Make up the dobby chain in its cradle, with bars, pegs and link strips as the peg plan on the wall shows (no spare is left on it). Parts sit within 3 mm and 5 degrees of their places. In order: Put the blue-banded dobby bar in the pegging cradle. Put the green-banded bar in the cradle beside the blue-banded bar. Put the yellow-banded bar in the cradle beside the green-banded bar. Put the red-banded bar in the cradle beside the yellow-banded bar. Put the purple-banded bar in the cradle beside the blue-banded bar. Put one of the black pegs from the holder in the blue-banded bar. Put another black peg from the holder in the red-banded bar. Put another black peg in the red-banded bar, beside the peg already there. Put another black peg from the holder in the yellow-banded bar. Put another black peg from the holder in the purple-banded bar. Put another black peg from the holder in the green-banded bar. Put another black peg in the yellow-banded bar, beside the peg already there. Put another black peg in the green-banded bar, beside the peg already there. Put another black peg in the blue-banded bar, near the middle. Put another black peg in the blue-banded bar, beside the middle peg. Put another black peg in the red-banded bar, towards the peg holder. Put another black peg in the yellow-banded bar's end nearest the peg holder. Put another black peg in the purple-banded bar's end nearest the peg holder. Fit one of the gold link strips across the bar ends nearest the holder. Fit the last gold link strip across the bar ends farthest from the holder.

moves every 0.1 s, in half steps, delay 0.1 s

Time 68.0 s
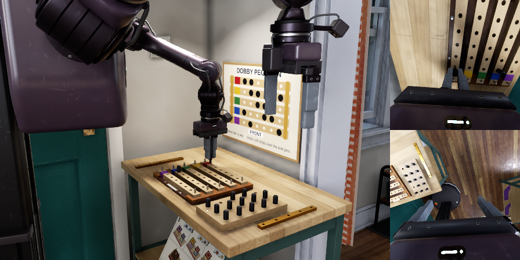C514 R540534403500600500529500404110e516452334 L512597542500600500415500447012e447492552

hold
hold
hold
L498502498
L500508498
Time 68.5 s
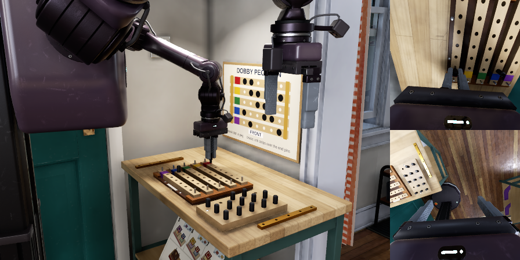C514 R540534403500600500529500404110e516452334 L512597542500600500415500447012e447492552

L500512498
L498514498
L498514498
L498514498
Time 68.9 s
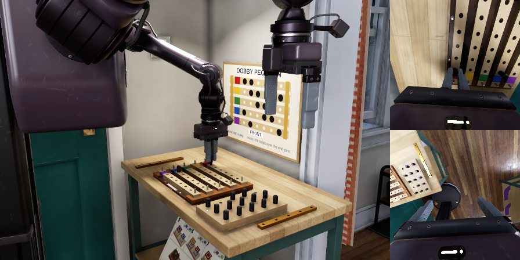C514 R540534403500600500529500404110e516452334 L512600542500600500415500447012e449493552

L498510498
hold
hold
hold
